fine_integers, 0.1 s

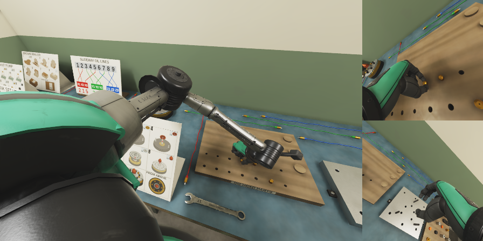R 602 -301 307, 1 0 -100, 87 50 1, 31, tips 15 23 124, 24 70 125, 6 70 125, -10 40 66, -21 39 60. L 487 93 39, 0 1 -100, -76 -65 0, 2, tips 15 -35 124, 16 -59 125, 6 -44 70, -10 -40 62, -21 -39 56. Base. Head 43 40. Camera 72 58 557, 54 52 -66, 69 -73 -2
60166,-30124,30687,15722,27091,81,3135,1457,2334,12441,2365,6951,12507,588,6988,12492,-995,4042,6572,-2138,3860,5981,48651,9335,3870,-28493,13095,53,154,1531,-3470,12414,1606,-5870,12534,615,-4377,7027,-974,-4035,6194,-2084,-3944,5573,0,0,0,7576,7054

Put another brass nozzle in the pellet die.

60154,-30117,30701,15720,27091,84,3141,1452,2337,12371,2367,6947,12508,588,6983,12496,-1001,4045,6569,-2114,3859,5990,48907,10097,5635,-28493,13102,46,0,1607,-4461,12127,1761,-4809,12178,615,-4377,6727,-974,-4035,5894,-2031,-4016,5439,0,-2,0,7567,7054
